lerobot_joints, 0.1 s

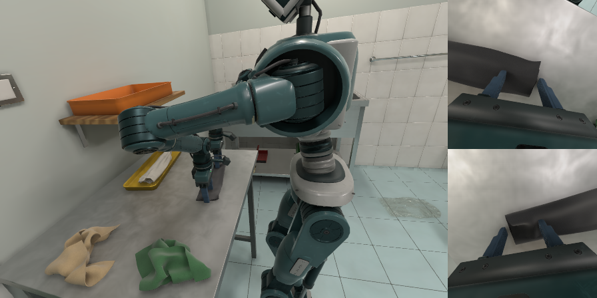R joints 76 49 -112 109 71 -60 -122, 382 -203 840, 0 6 -100, -13 99 6, 66. L joints 83 18 -121 105 72 -58 -78, 350 39 838, 1 -5 -100, -14 99 -5, 66. Torso joints 471. Base. Camera 64 645 1330, 29 -86 -42, -96 -27 -10
{"right_j1.pos": 76.4, "right_j2.pos": 49.2, "right_j3.pos": -111.8, "right_j4.pos": 109.1, "right_j5.pos": 70.7, "right_j6.pos": -60.1, "right_j7.pos": -121.8, "right_grip.pos": 60, "left_j1.pos": 83.1, "left_j2.pos": 17.6, "left_j3.pos": -121.1, "left_j4.pos": 105.1, "left_j5.pos": 72.4, "left_j6.pos": -57.7, "left_j7.pos": -77.8, "left_grip.pos": 60, "t1.pos": 471.2, "forward.pos": 0.0, "left.pos": 0.0, "turn_left.pos": 0.0}

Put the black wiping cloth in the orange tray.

{"right_j1.pos": 76.3, "right_j2.pos": 49.2, "right_j3.pos": -111.8, "right_j4.pos": 109.0, "right_j5.pos": 70.6, "right_j6.pos": -60.0, "right_j7.pos": -121.8, "right_grip.pos": 60, "left_j1.pos": 82.9, "left_j2.pos": 17.6, "left_j3.pos": -121.1, "left_j4.pos": 105.0, "left_j5.pos": 72.3, "left_j6.pos": -57.7, "left_j7.pos": -77.8, "left_grip.pos": 60, "t1.pos": 471.2, "forward.pos": 0.0, "left.pos": 0.0, "turn_left.pos": 0.0}
